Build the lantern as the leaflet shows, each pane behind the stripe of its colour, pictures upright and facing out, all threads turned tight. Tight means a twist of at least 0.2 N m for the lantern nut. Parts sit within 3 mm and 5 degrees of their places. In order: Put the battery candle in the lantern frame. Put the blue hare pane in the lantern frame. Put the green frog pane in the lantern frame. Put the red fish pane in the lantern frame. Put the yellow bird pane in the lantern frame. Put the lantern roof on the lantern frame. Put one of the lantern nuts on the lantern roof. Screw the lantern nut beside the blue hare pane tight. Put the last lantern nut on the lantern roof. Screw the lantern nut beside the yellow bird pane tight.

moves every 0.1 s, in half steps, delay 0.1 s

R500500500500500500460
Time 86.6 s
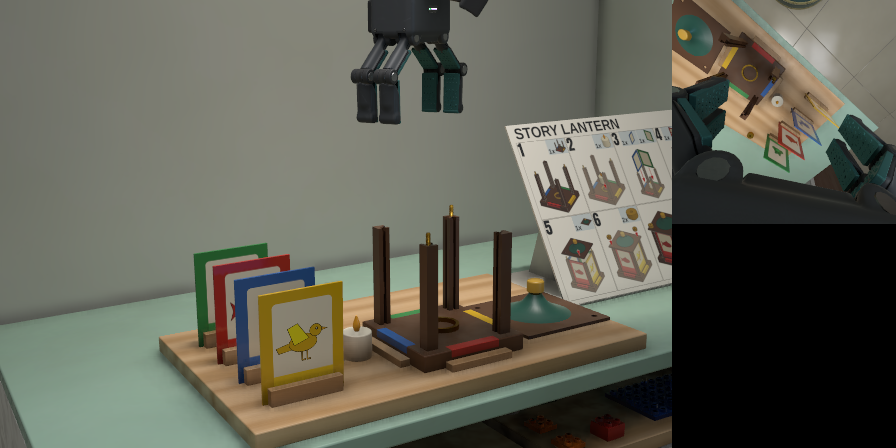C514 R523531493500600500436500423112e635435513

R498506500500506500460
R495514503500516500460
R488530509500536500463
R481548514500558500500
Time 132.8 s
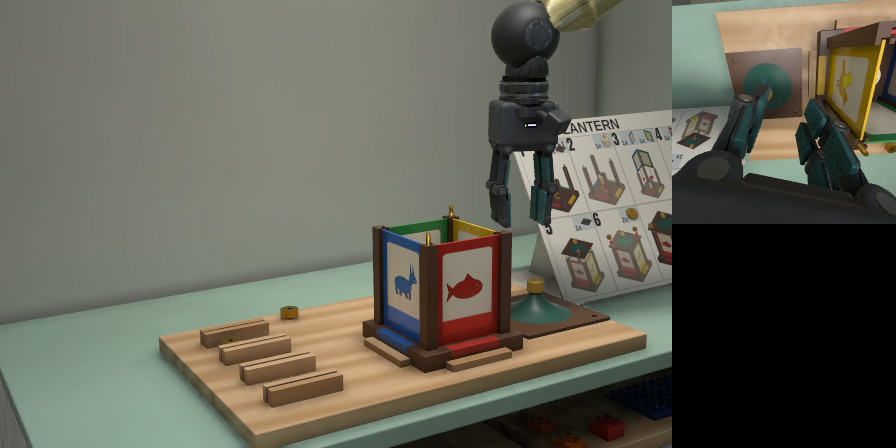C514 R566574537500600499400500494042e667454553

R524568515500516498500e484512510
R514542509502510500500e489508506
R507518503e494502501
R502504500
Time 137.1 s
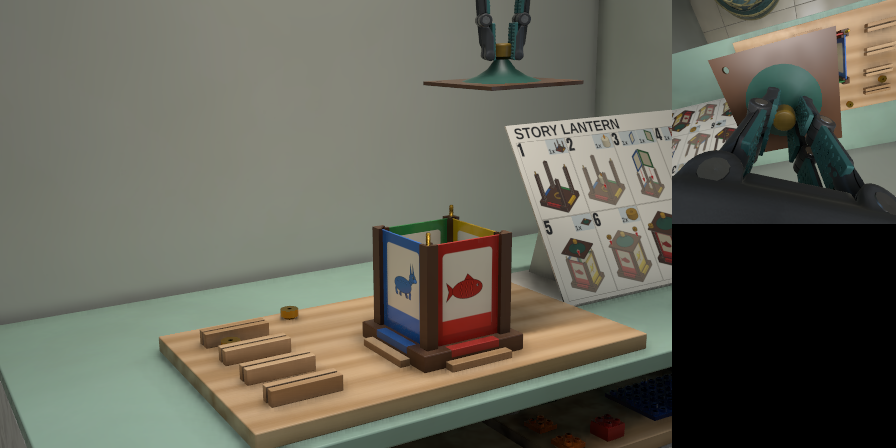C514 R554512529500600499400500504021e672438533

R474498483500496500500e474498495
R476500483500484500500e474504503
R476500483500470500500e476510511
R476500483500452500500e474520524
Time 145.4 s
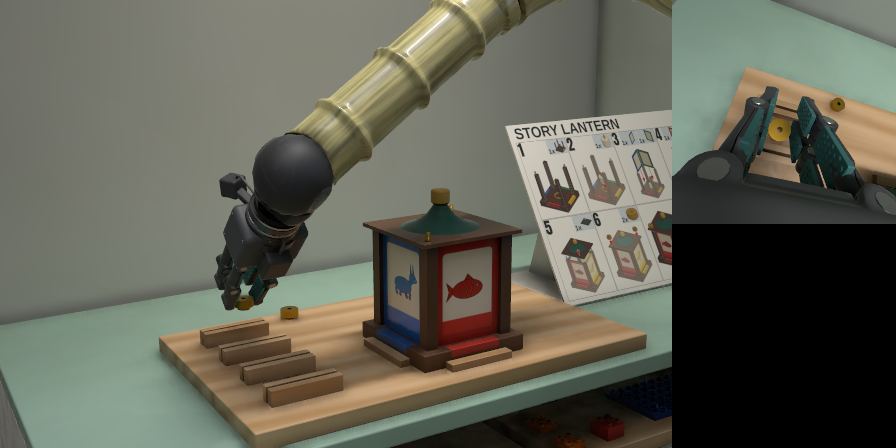C514 R475579513465571562588501548025e590474523

R608390469500494498500e599408516
R614404468500496498500e601418515
R612424468500496498500e597430514
R611454466500494498500e586444512
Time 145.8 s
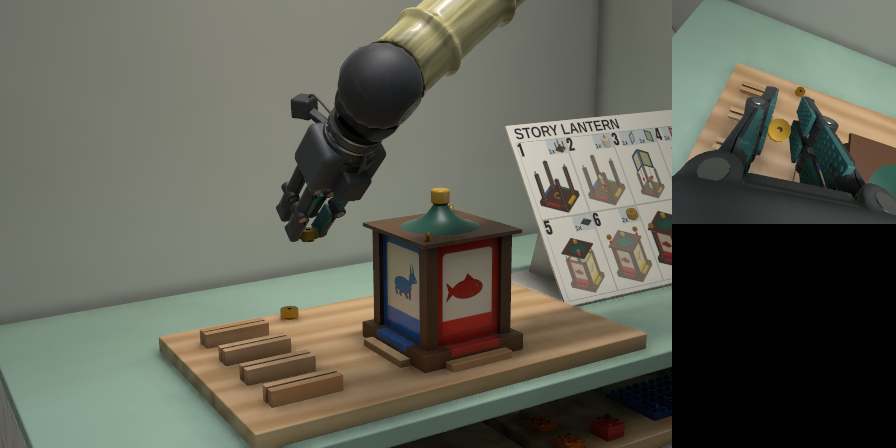C514 R498558506462571560585501552025e611456527

R610480468500494498500e576458512
R602496470500496498500e564470511
R587504475499496496500e549478510
R561512481e528488506
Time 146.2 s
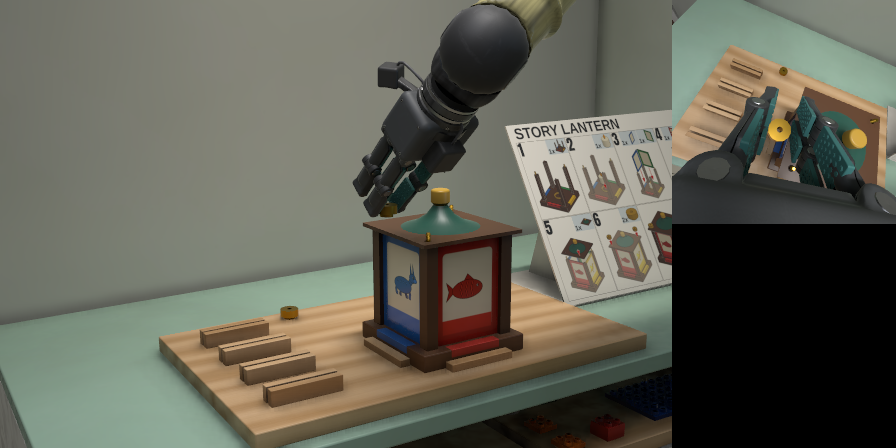C514 R520553500459571558583501556025e625449529

R538520488498498498500e511496504
R517516494e502500502
Re500502500
hold
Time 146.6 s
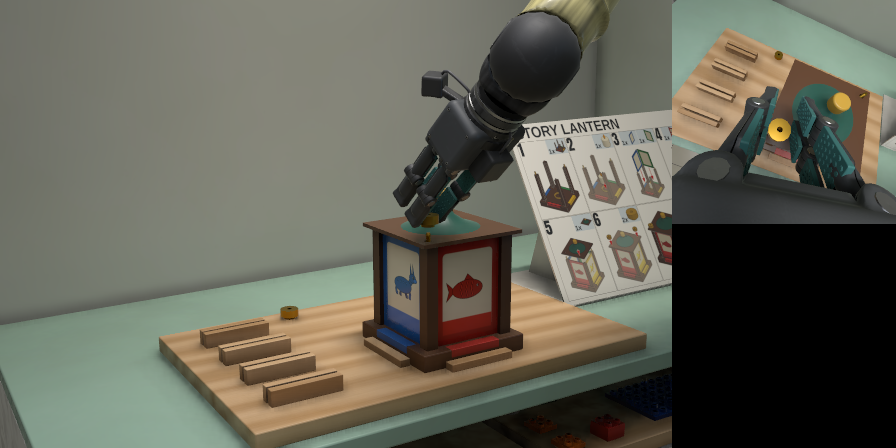C514 R527556498459572557582501558025e627448530

hold
R498502500
R498506500498500498500
R498508500
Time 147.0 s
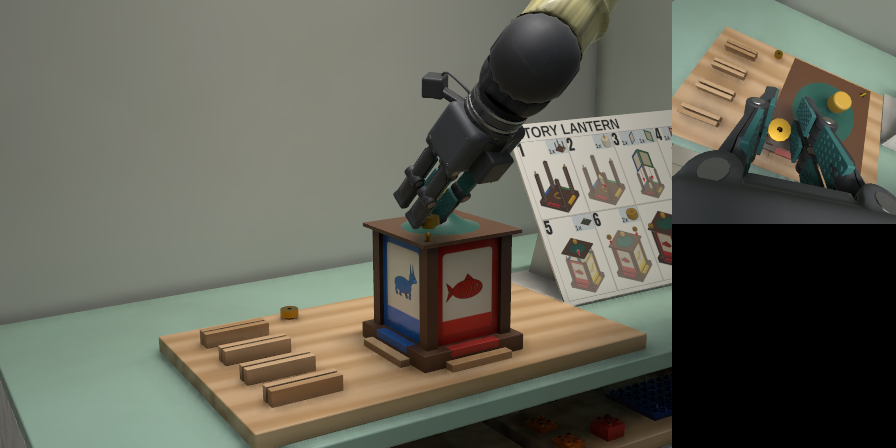C514 R527557498460572556582501557025e627449530

R500506500
R500504500
R500504498
R500506500
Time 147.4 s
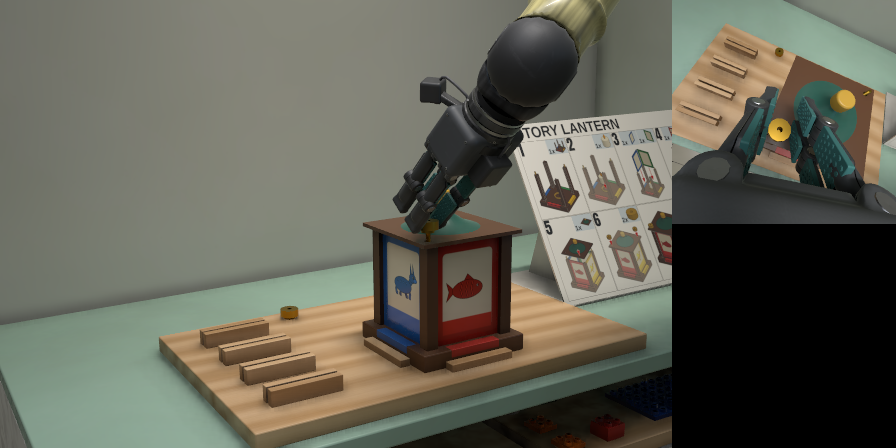C514 R527558498460573556582501557025e626449530

R500506500
R500506498
hold
hold
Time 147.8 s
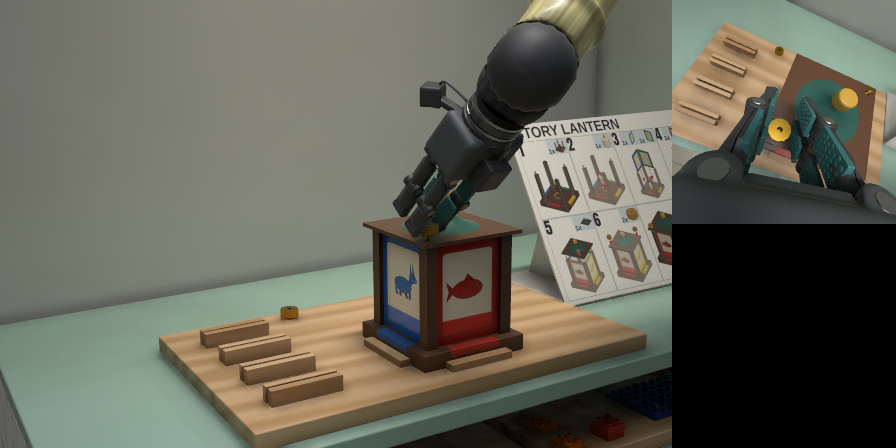C514 R527559498460572556582501557025e625449530

R500502498
R500502498498500500513
R500502498
hold
hold
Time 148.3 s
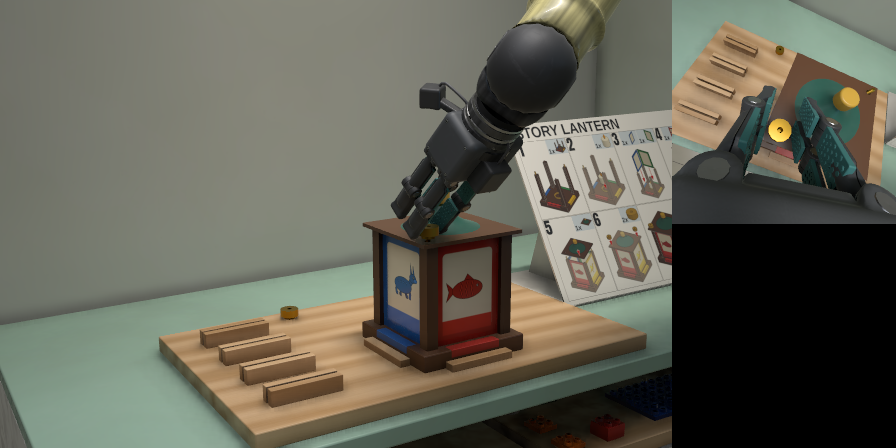C514 R527559498460573556582501557038e625450530

R500500500500498500500
R500498500497490497500
R500496498492480493500e527516541
R500494500485464487500
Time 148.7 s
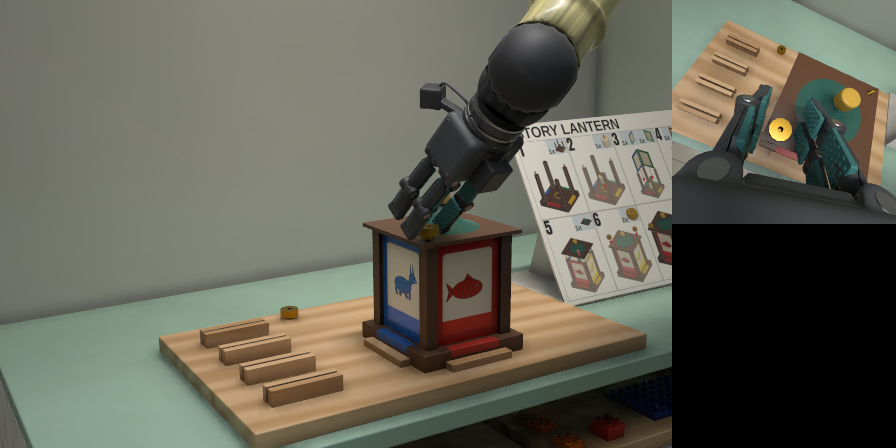C514 R527559498459574553579500561038e628451534

R500494500479450478500e562544589
R500494498478442472500
R500494498479438470500e544562583
R499496496483436469500
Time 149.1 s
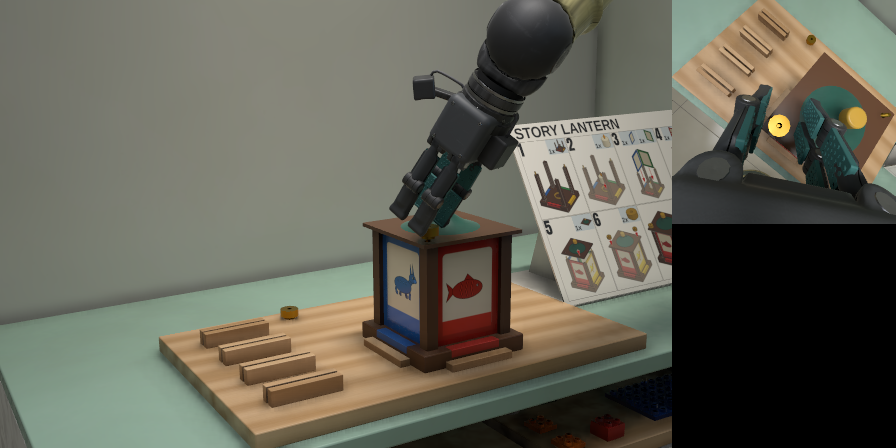C514 R527558497458587525551500586038e639461551

R500500498487438468500e504568558
R500504498493436465500
R500506498496436462500e465560530
R502506498500438463500
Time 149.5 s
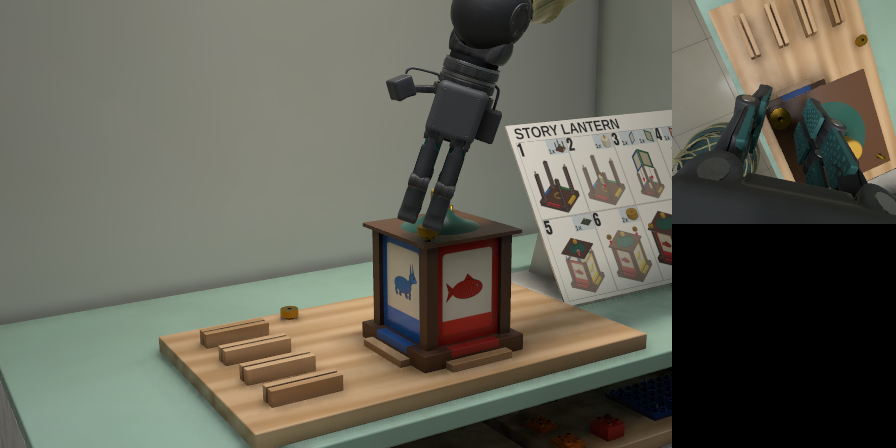C514 R527558497476597502507499600038e636474561

R503508497503440465500
R502506498504452472500
R502504498506468482500
R502502500504484491500e481508496
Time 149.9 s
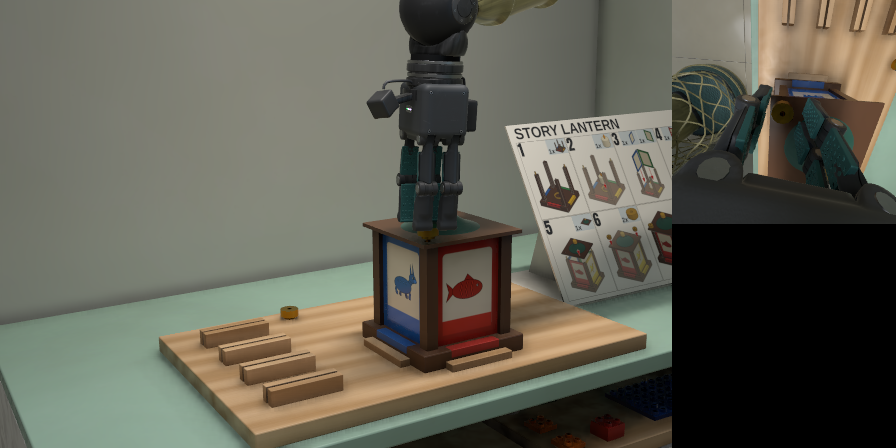C514 R527560497498600499468500595038e628479560

hold
hold
R500500498
hold
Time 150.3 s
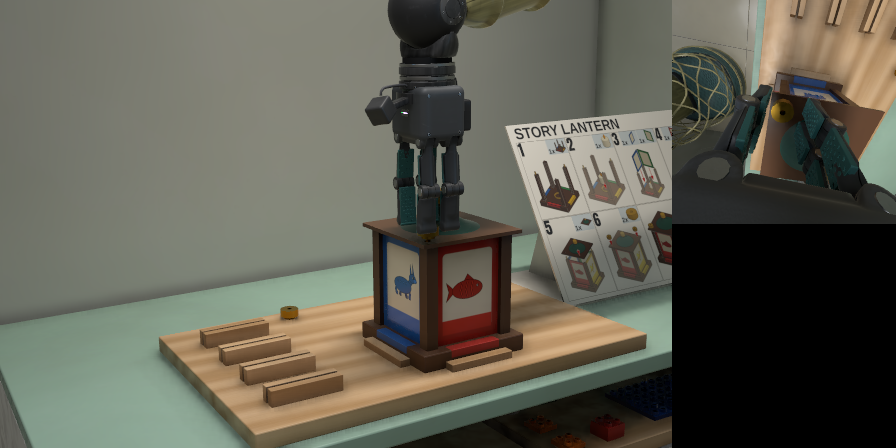C514 R528560497501600500464500593038e627480560

hold
R500506498500500500496
R500510498
R500510498
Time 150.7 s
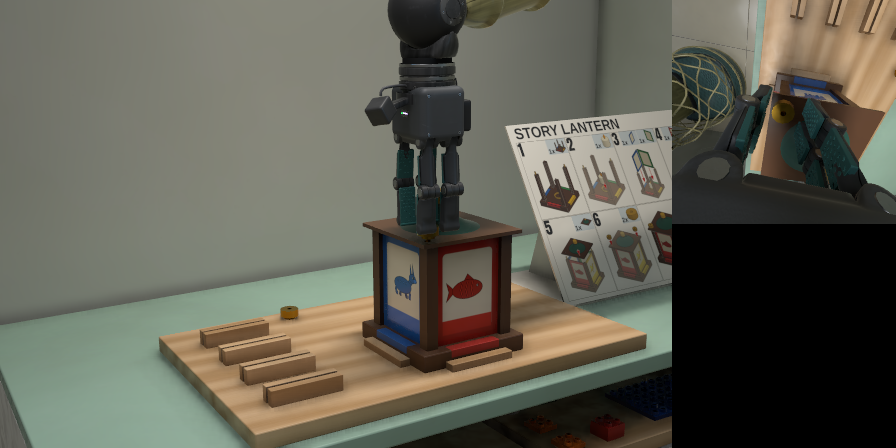C514 R528561496500600500464500593035e626480560

R500508500
hold
R500502500
R500500500500500500480
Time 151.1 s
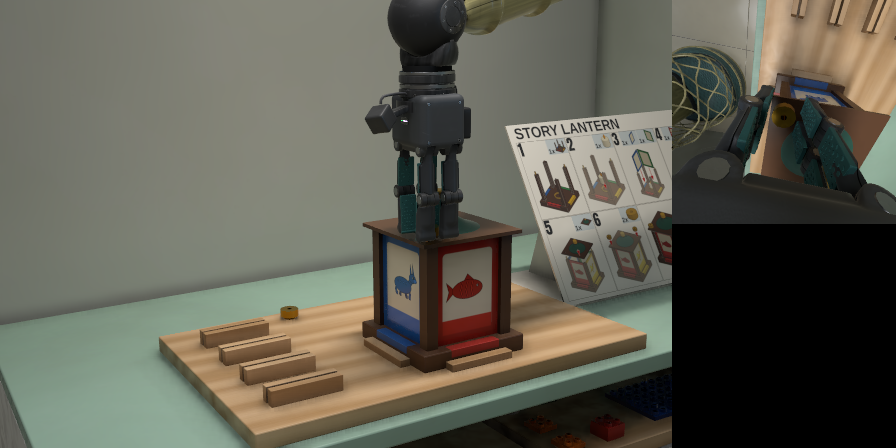C514 R528562496501600500464500593034e626480560

hold
hold
hold
hold
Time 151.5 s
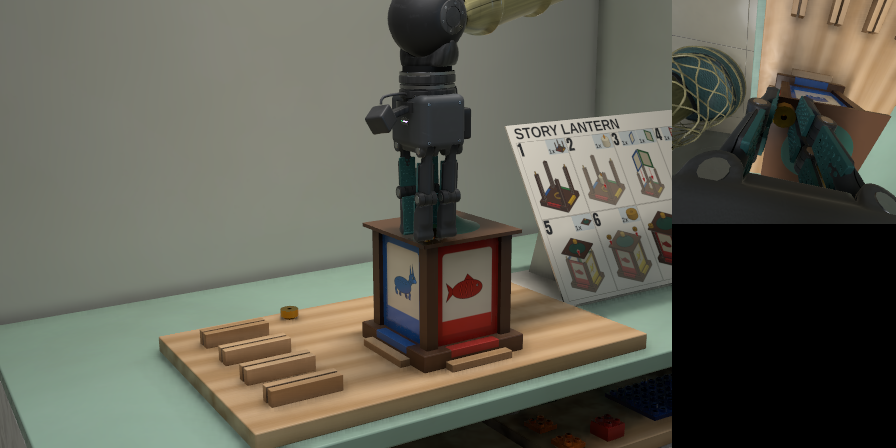C514 R528562496501600500464500593022e626481560

hold
R500500500500544500500
R500500500500588500500e505462476
R500502498500606500500
R500502498500608500500e505452466
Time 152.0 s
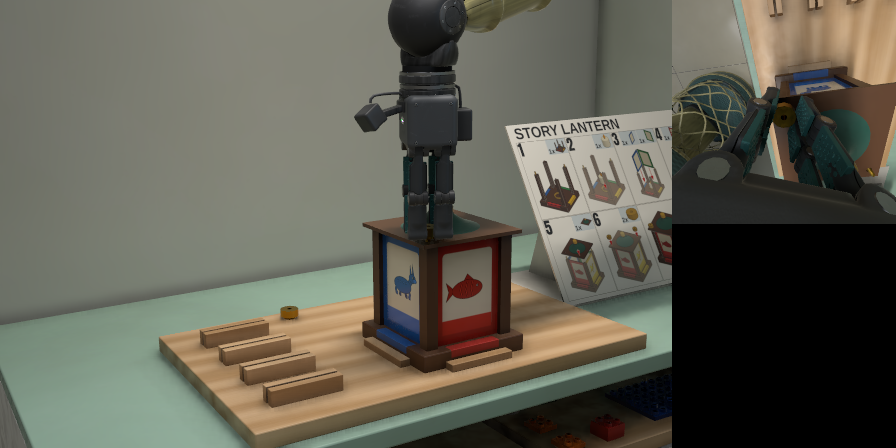C514 R528562497500600500514500599022e627474556

R500502498500608500500
R500502500500606500500
R500504500500606500500e503450454
R500504498502606500500
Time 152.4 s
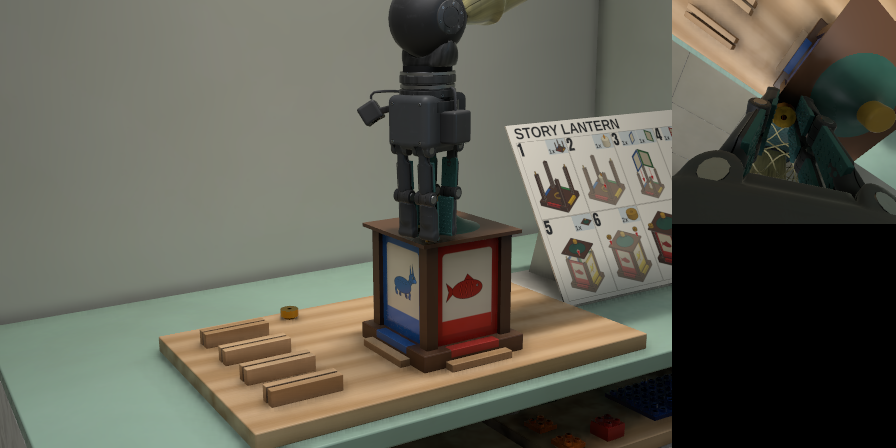C514 R528562497500600500581500559022e628463547

R500504498502606500500e499450447
R500504498500608500500
R500504498500606500500
R500504498500606500500
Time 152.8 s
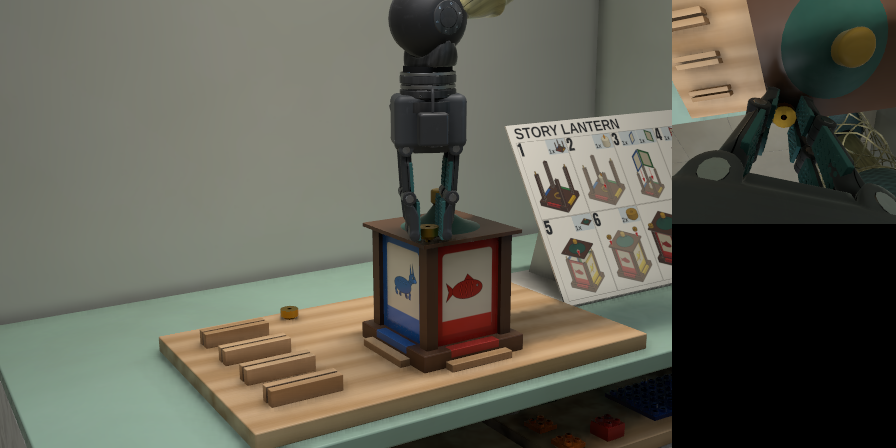C514 R528562497500600500599500483022e628452535

R500504498500606500500
R500504498500606500500e490454422
R500504498502606498500
R500504498502608498500
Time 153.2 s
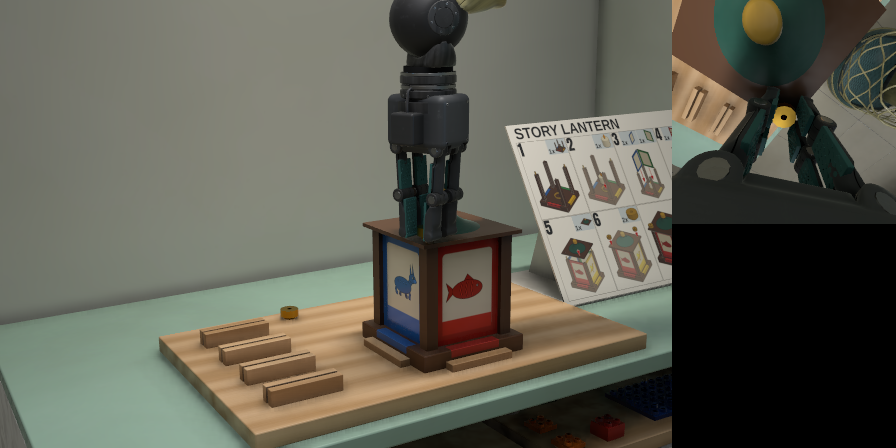C514 R528562497500600500558500418022e627441518

R500504498500608500500
R500504500500606500500
R500504500502606500500e480474406
R500504500502606500500
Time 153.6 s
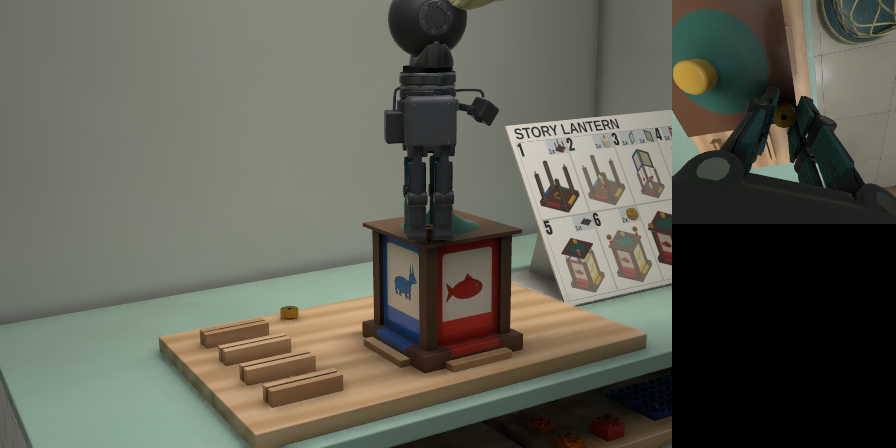C514 R528562496500600500481500402022e625434498

R500504500502606500500
R500504500502606498500
R500504500502606498500
R500504500502604500500
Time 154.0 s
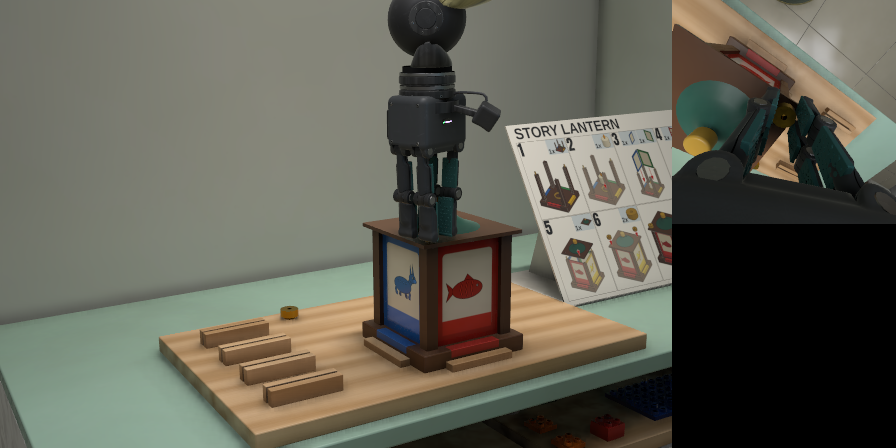C514 R528562496500600499417500445022e620431477

R500504500502600500500e473504403
R500504500502596500500e484506446
R500504500502592500500e494504481
R500504500502592500500e494502491
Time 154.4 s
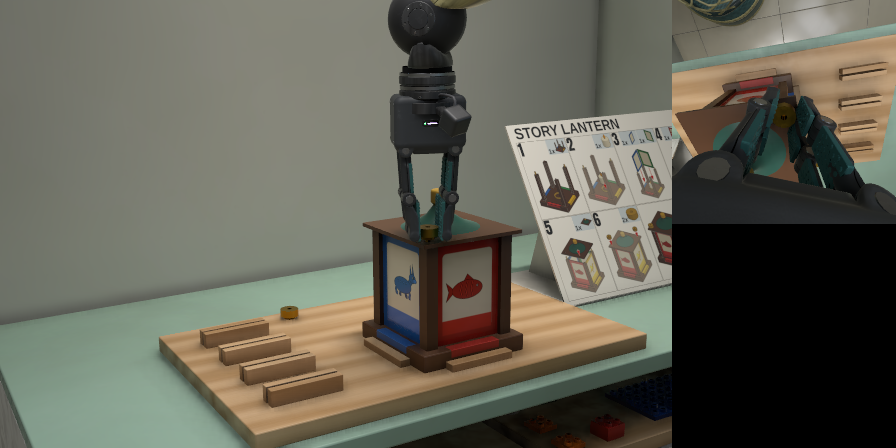C514 R528562496500600500401500514022e618431465

R500504500500592500500e496500499
R500504500500592500500e498502500
R500504500500592500500e497502497
R500504500500592500500e498502500
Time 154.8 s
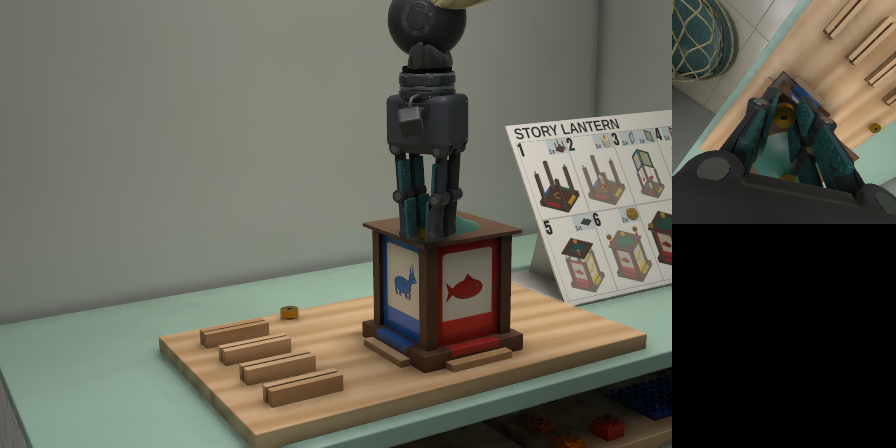C514 R528562496500600500433500574022e617431464

R500504500502592500500e499500504
R500504500500592500500e498502500
R500504500500592500500e498502498
R500504500502572500512e499500504
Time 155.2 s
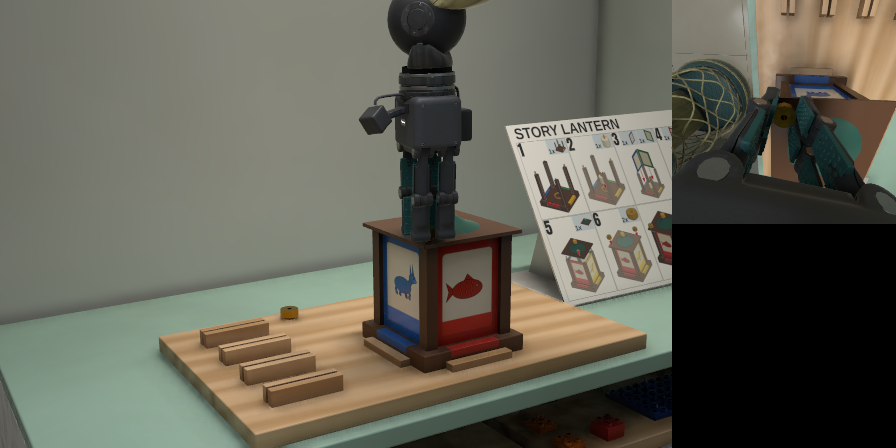C514 R528562496500600500496500600022e617431464

R500504500500534500500
hold
hold
hold
